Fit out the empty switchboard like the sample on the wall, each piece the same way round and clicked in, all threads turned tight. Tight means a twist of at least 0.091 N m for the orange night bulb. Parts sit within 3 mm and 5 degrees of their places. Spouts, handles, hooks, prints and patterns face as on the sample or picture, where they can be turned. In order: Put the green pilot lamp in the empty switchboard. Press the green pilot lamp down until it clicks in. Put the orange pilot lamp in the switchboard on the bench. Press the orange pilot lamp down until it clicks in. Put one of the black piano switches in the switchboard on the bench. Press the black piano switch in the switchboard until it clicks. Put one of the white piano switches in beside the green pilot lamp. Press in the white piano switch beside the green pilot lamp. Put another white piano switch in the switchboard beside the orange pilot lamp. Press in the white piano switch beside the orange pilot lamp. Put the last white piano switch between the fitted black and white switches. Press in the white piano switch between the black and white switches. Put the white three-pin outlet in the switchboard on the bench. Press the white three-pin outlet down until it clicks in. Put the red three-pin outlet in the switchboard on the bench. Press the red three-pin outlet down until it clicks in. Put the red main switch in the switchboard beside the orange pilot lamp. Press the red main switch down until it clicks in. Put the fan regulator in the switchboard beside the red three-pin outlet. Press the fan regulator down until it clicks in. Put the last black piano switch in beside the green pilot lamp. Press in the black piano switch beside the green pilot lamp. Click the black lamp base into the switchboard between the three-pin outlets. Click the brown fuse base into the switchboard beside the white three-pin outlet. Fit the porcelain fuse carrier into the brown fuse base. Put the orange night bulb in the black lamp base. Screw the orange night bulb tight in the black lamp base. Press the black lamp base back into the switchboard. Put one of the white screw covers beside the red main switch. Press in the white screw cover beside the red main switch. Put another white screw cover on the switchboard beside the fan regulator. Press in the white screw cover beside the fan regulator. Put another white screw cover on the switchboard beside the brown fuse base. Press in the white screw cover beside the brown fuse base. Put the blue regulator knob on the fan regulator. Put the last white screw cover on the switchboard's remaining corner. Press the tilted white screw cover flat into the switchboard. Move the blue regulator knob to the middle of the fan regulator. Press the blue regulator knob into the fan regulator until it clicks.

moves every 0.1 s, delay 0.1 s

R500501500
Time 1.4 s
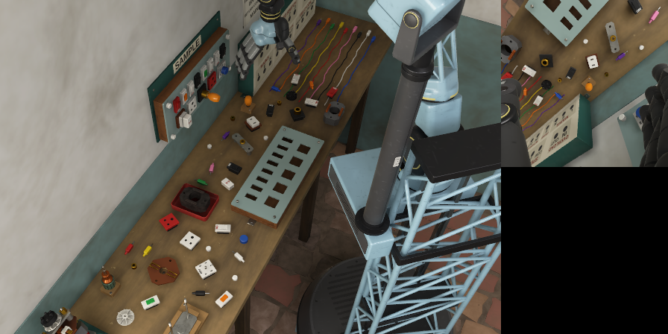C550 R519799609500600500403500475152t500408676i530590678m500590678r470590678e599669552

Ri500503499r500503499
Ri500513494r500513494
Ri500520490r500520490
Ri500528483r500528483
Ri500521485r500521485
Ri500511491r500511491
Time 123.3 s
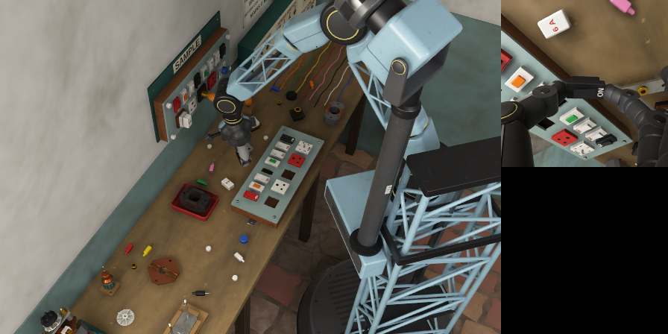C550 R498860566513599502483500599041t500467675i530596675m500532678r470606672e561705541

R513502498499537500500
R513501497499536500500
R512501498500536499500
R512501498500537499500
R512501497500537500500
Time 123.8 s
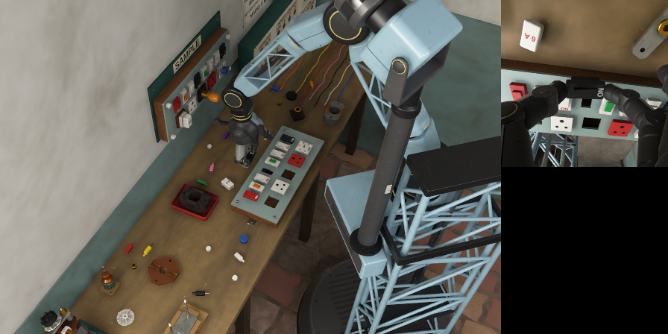C550 R505860564512599493552500586041t500467675i530595676m500532678r470606672e563703538

R513501498500537500500
R513501497500536500500
R512501497500536500500
R513500498500537500500
R513501498500537500500
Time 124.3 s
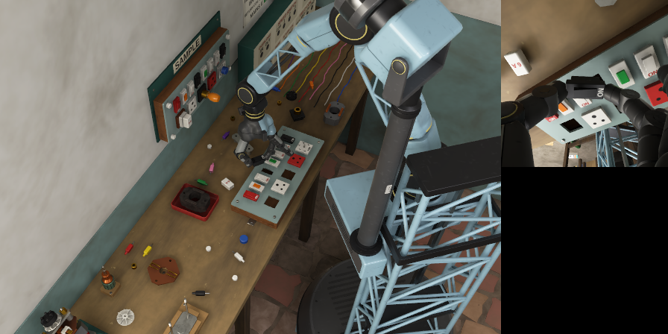C550 R512860563504599487595500531041t500467675i530595676m500532678r470606672e567700534

R513501497500537500500
R513502497500536500500
R512506497500534500500
R511510497500530500500
R508512498500522499500
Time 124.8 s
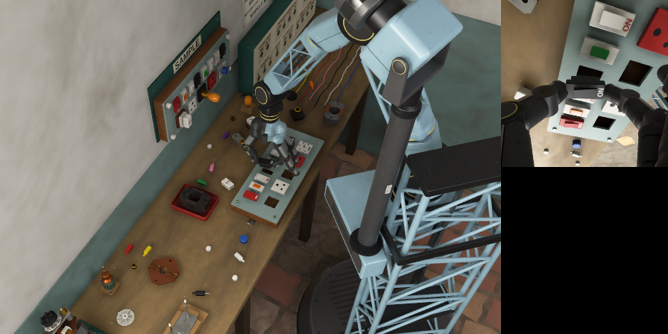C550 R518862561495599487594501466041t500467675i530595676m500532678r470606672e570697530

R505511499500513499500
R502507500500506500500
R501503500
hold
hold
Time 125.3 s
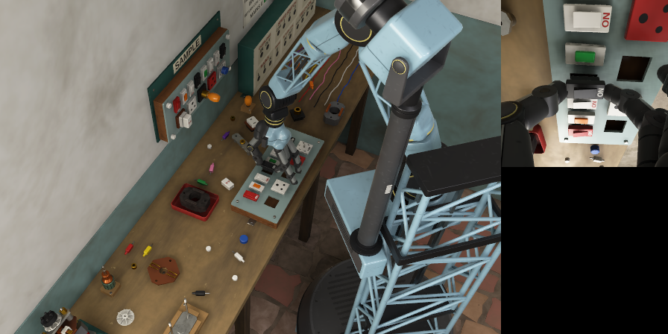C550 R519865561494599488589500454041t500467675i530595676m500532678r470606672e569698531

R499502500500500500500
R498503500500501500500
R498504499
R499505499
R500507500
R500508501
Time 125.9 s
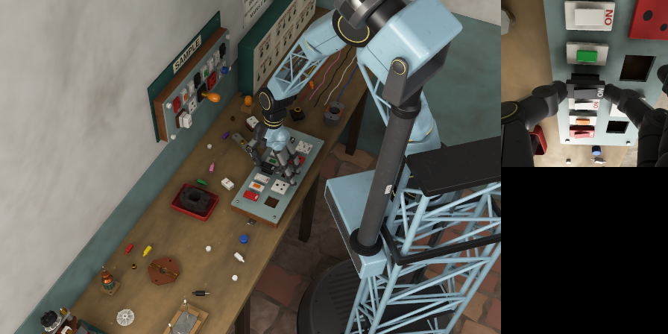C550 R518867561494599488588500453041t500467675i530595676m500532678r470606672e567699532

R500506500
hold
hold
hold
Rt500512497m500480494r500501499
Rt500501500m500499500r500501500
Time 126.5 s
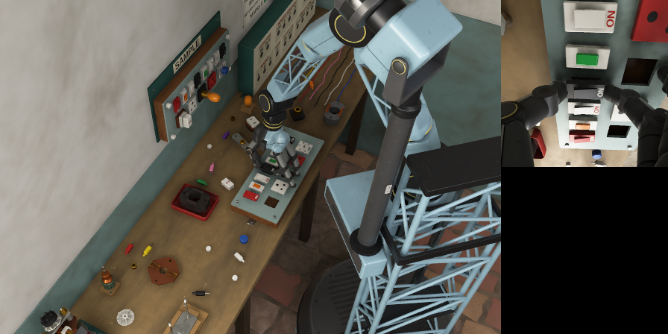C550 R518869561494599488588500453042t500467675i530595676m500532678r470605672e566700532

Rt500499500m500501500r500501500
hold
Rt500499500
Rt500499500i500502499m500500499r500501499
Rt500495500m500503500
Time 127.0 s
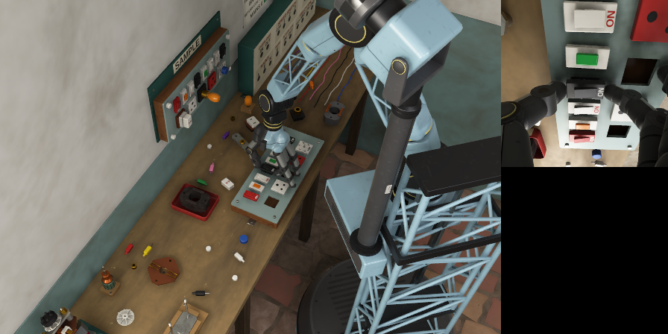C550 R518869561494599488588500453047t500465676i530595675m500535678r470605672e566700532

Rm500504500
Ri500503499m500503500r500505497
Ri500515492m500501500r500507496
R500496501i500519489r500513491
R498488501i500519488r500517487
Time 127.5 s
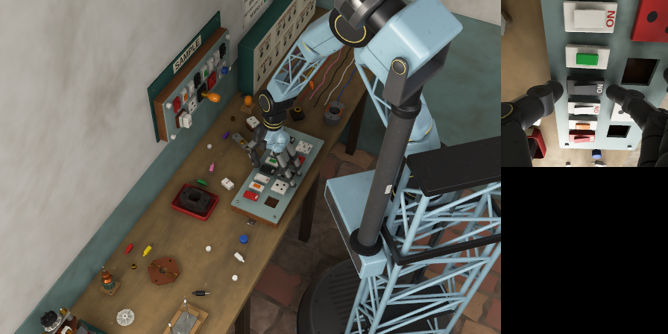C550 R518868561494599488588500453054t500461676i530609669m500538678r470608670e566699532

R490486505i500514490r500514489
R476493512i500509493
R474504514
R486514507i500503498r500505496
R498517501
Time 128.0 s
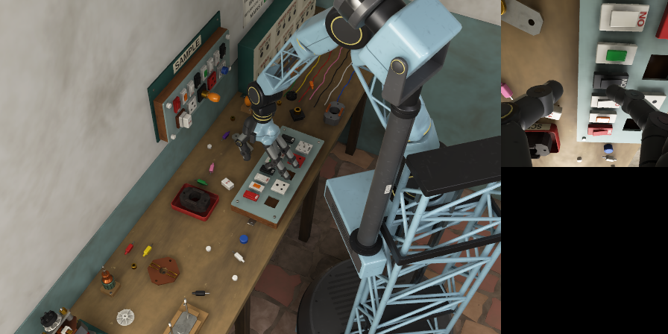C550 R510866565494599488588499453054t500461676i530624658m500538677r470620662e562701532

R500520500r500505496
R499522500i500501499m500501503r500503497
R499520501m500501505
Rm500501507r500502498
Rm500502508r500504497
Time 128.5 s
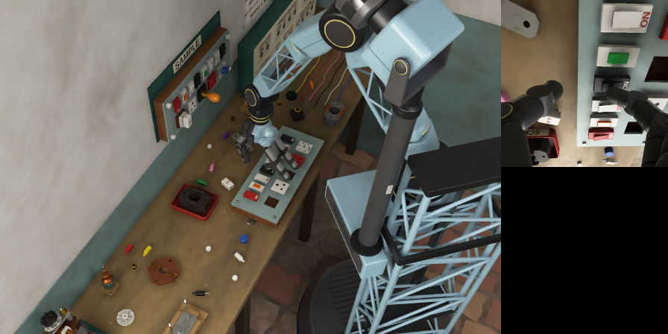C550 R510867565497599487588496452053t500461676i530623659m500537672r470622660e559703532

Rm500502509
R499510501t500503500m500502506r500502498
R499496501t500506500m500498505
R501489501t500504500m500495502
R503487501501498504500t500504500m500490500
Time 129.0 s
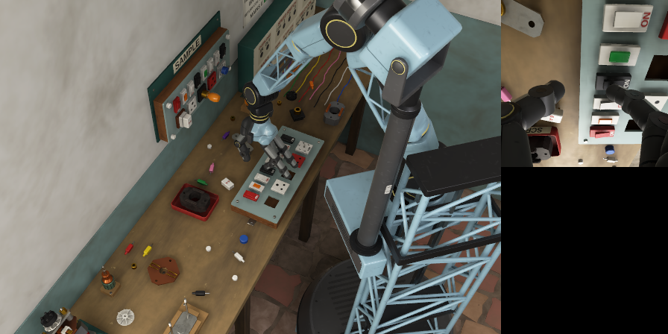C550 R510864566496599487588498453048t500465676i530623658m500536678r470625657e563701531

R504490506501493503500t500504500m500495500
R506496514501486501500t500504500m500495500
R511498522502478500500t500501500m500499500
R516499529502471500500t500506499i500499500m500490498r500497503
R518501534502467500500t500501500i500502498m500499500r500499500
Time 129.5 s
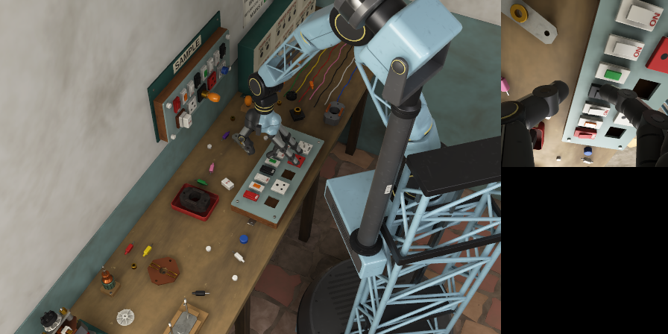C550 R515861574498599489599500484036t500469675i530622659m500528678r470625657e567700536

R519502535502465500500t500502500i500502498m500496500e510502523
R519501535502465500500i500503497m500503501r500501499
R519501535502465501500i500505496r500503497
R518502535502465501500r500503497
R519502535502465501500r500505496
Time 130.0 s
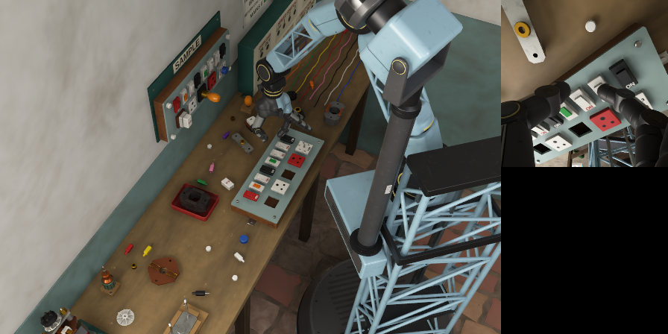C550 R526861593503600492587501549033t500470675i530622659m500527678r470620661e573701548

R520501535502466501500
R519500534502466502500r500505496
R519501535502465502500i500502498
R519501535502465502500
R519501535501465502500
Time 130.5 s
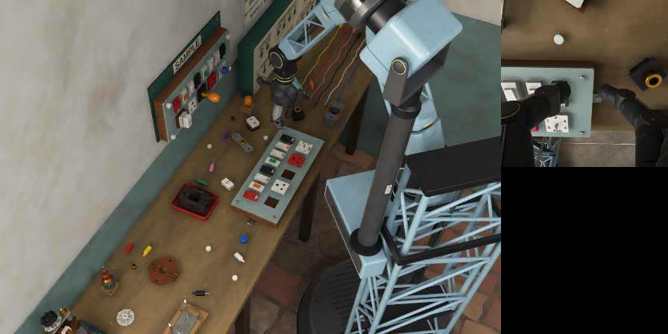C550 R537861613503600498538500593034t500470675i530623658m500527678r470625657e581702559

R520501535501465502500
R519503534501467502500
R517505531500469502500
R514506525500475502500
R510508517500483501500
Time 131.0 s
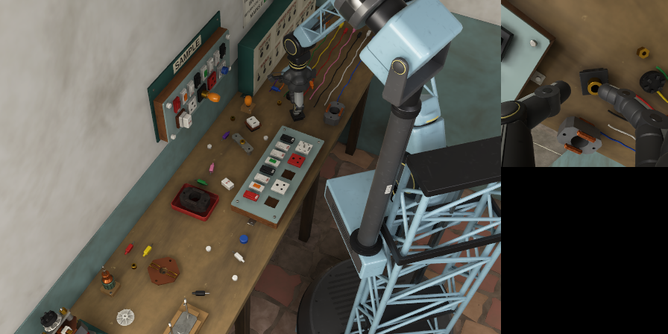C550 R546863630500600500479500598034t500471675i530623659m500527678r470625657e593706571

R505507509500491500500
hold
hold
hold
R502510501
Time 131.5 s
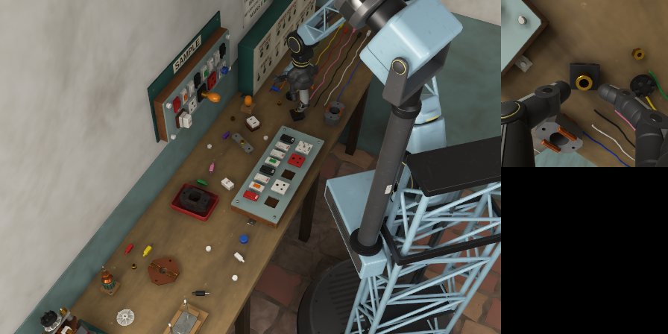C550 R548864632500600500471501596034t500471675i530623659m500527678r470625657e594707574

R503518502
R502520502
R500515500501499501500
R500509499
R500503500500500500500
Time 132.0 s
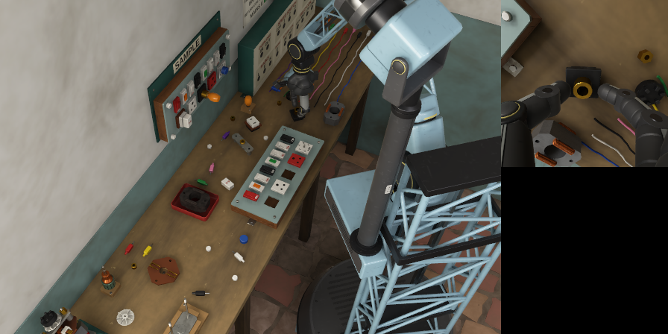C550 R549872632500600500471500596034t500471675i530623659m500527678r470625657e592711578

R500501500
hold
Ri500502498m500499500
Rt500504500m500495500
Rt500508500m500492500
Rt500510500m500489500
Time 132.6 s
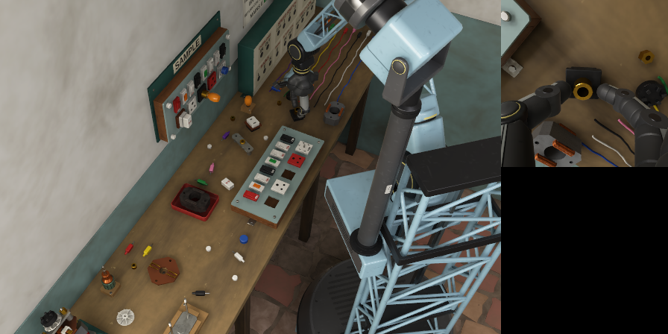C550 R549872632500600500471500596027t500473675i530622659m500523678r470625657e592711578

Rt500501500m500497499r500499500
Rt500507497i500500499m500486494r500497503
Rt500516493i500497503m500473487r500493506
Rt500522490i500493505m500467483r500493506
R500499500i500493505m500468485r500492506
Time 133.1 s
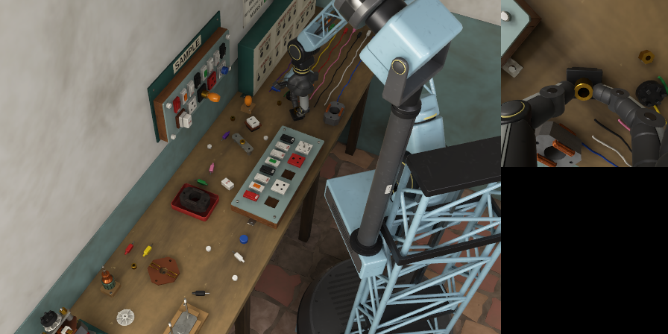C550 R549872632500600500471500596019t500477675i530617663m500519677r470619662e592711578

R500492498t500522491i500492506m500468484r500492506
R499482494500498500500i500492505r500492506
R498471482501495500500i500492505m500467484r500492505
R496466469501491500500i500494504r500492505
R494473455500487500500i500493504r500492505e514476465
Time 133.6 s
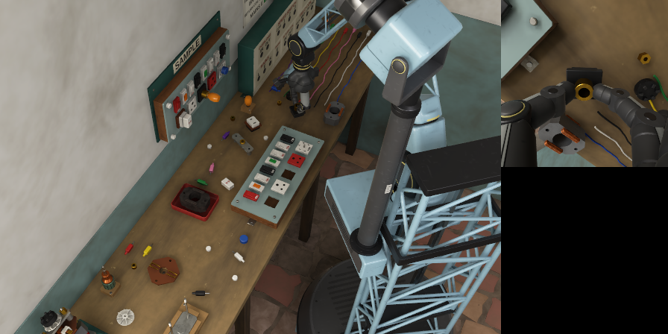C550 R547860625500600501464499593018t500478674i530606671m500519677r470607670e595703567

R492485446500484500500r500492504e511480468
R492495441500482500500i500497501
R491499439500482500500i500497501r500496502
R491501440500482500500i500497501r500495502
R492502440499482501500i500496502
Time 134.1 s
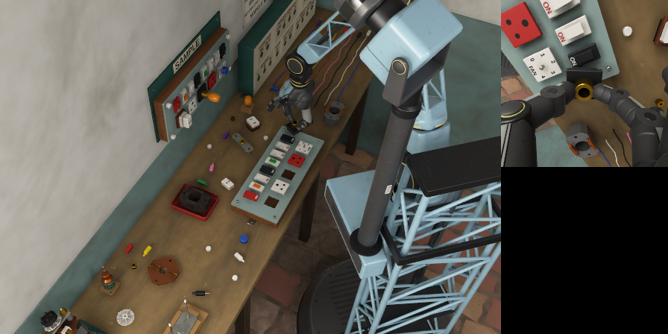C550 R542856594499600502436497576018t500478674i530599675m500519677r470598675e597694551

R492502439499482501500i500496502
R492502441500483500500
R492506444500484500500
R493511450499485501500
R494513464499489501500
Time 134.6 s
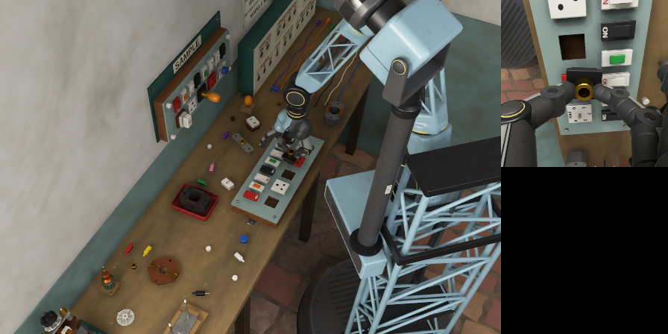C550 R537858562497600502415496552018t500478674i530595676m500519677r470595676e595691540

R496511478499494500500
R498507490499497500500
R500503498
hold
hold
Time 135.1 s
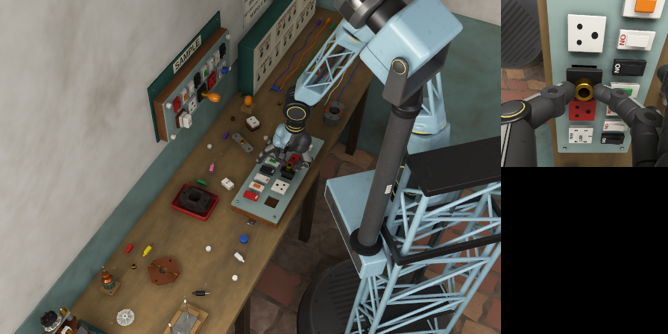C550 R536861557497600502412497547018t500478674i530595676m500519677r470595676e592691540

hold
hold
R500504500
R500508500
R500513501
R500515500
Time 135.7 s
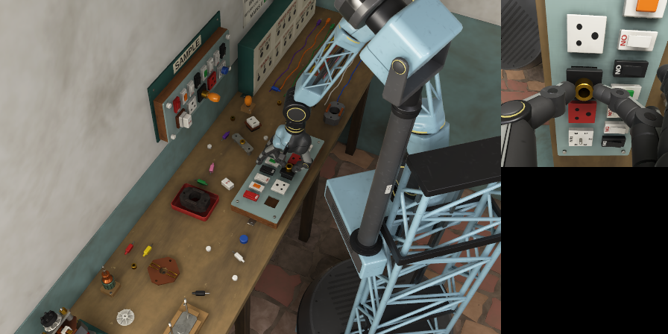C550 R536864557497600501412497547018t500478674i530595676m500519677r470595676e590693542

R500510500
R500504500
hold
hold
R500506500t500525489m500462480
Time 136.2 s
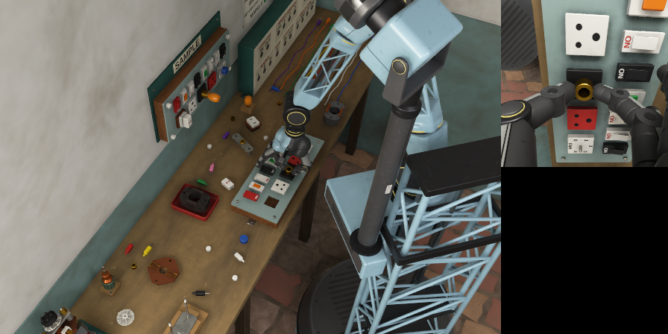C550 R536866557497600501412497547018t500478674i530595676m500519677r470595676e587694543

R500511500t500534482m500450468r500501500
R500516500t500535482m500448466
R500519500r500499500
R499519500m500447466r500499500
R499518500
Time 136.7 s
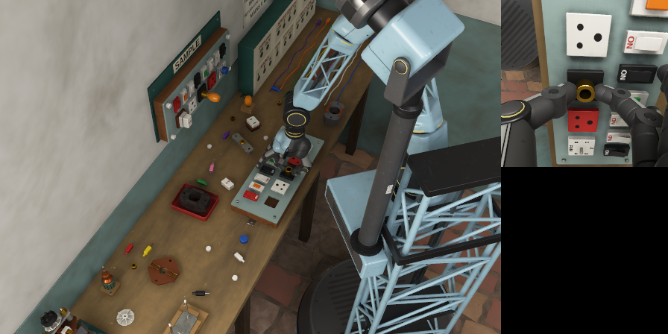C550 R536867557498600501412497547017t500480673i530595676m500520676r470594676e585694544

R499509500
R499500500
R500499500
hold
hold
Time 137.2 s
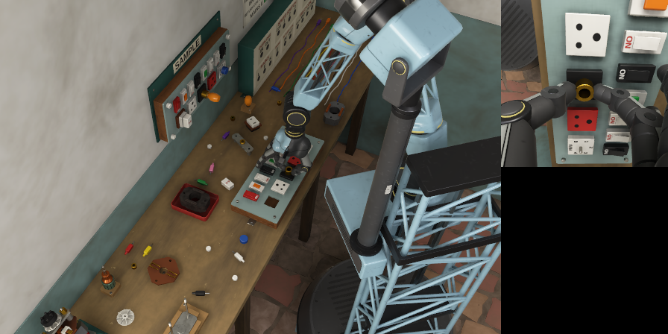C550 R536867557497600501412497547018t500479674i530595676m500519677r470595676e587694543

Rt500518493m500470487
Rt500500499m500499500
Rt500499500m500499500
Rm500500499
Rt500500499
Rm500500499
Rt500496500i500502499m500504500r500502499
Rt500490501i500515492m500510500r500515492
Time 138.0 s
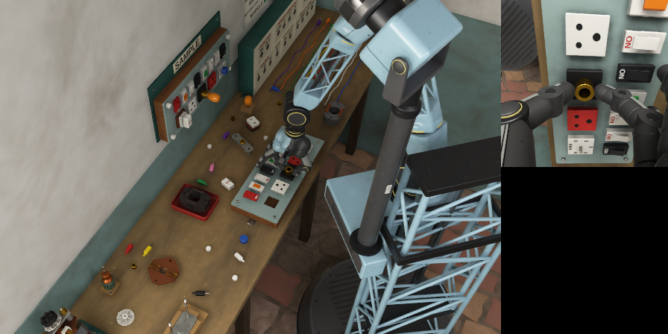C550 R536867557497600501412497547025t500475674i530595676m500523677r470595676e587694543

Rt500489502i500522487m500510501r500520489
Rt500493502i500522486m500506501r500520488
Rt500498501i500514490r500516489
Ri500508493r500510492
R500497500i500505496r500506495
